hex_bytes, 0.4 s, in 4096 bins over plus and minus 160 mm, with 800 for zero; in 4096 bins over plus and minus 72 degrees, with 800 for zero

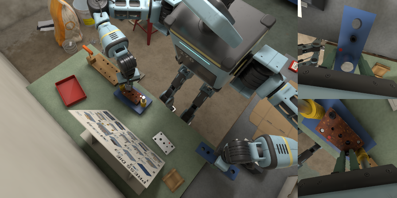R -72 866 509, 0 100 2, -95 1 -32, 12. L 349 853 114, -1 100 0, -63 -1 -77, 56. Base. Camera 938, 4 89 45, 100 -4 0

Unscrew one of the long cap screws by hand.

8067FB80C80980DCB0CAD800800800800800800952800800800
